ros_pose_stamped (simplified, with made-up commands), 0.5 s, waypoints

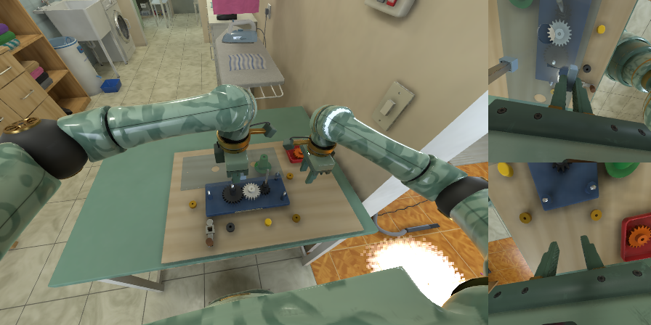R 426 -272 126, 1 0 -100, 100 -2 1, 38. L 408 -41 201, -1 1 -100, -100 3 1, 11. Base. Head -10 51. Camera 130 -14 602, 62 -11 -78, -18 -98 0
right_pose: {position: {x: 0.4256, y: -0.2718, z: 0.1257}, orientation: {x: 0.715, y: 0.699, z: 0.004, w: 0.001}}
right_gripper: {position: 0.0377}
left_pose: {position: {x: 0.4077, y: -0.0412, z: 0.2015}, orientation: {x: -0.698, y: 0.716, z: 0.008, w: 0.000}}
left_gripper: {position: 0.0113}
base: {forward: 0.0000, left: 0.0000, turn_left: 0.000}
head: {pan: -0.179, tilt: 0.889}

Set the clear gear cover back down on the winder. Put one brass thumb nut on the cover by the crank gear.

right_pose: {position: {x: 0.4229, y: -0.2991, z: 0.1264}, orientation: {x: 0.716, y: 0.698, z: 0.003, w: 0.009}}
left_pose: {position: {x: 0.3991, y: -0.0845, z: 0.1402}, orientation: {x: -0.700, y: 0.714, z: 0.007, w: -0.001}}
left_gripper: {position: 0.0002}
base: {forward: 0.0001, left: -0.0008, turn_left: -0.001}
head: {pan: -0.194, tilt: 0.889}
